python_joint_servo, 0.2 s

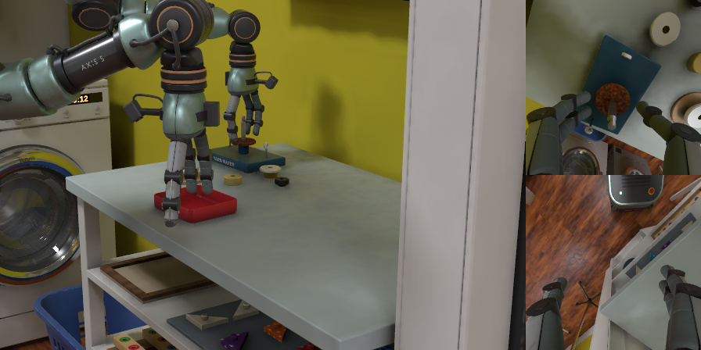R joints 22 -7 93 -7 -114 -90, 518 -194 159, 0 0 -100, 0 100 0, 126, tips 0 -75 146, 12 74 147, -12 74 147. L joints 13 47 61 45 -83 51, 436 601 73, 0 0 -100, -32 -95 0, 63, tips 0 41 146, 12 -39 147, -12 -39 146. Torso joints 826. Base. Camera 816 -1285 503, -17 95 -27, 98 17 0
right.servo_j([0.381, -0.126, 1.617, -0.129, -1.997, -1.577])
right.gripper.move(0.126)
right.move_thumb(0.000, -0.075, 0.146)
right.move_index(0.012, 0.074, 0.147)
right.move_middle(-0.012, 0.074, 0.147)
left.servo_j([0.232, 0.813, 1.071, 0.792, -1.451, 0.891])
left.gripper.move(0.063)
left.move_thumb(0.000, 0.041, 0.146)
left.move_index(0.012, -0.039, 0.147)
left.move_middle(-0.012, -0.039, 0.146)
torso.move(0.826)
base.move(0.000, 0.000, 0.000)

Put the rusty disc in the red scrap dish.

left.servo_j([0.249, 0.786, 1.023, 0.765, -1.421, 0.867])
left.gripper.move(0.054)
left.move_thumb(0.000, 0.036, 0.146)
left.move_index(0.012, -0.035, 0.147)
left.move_middle(-0.012, -0.034, 0.146)
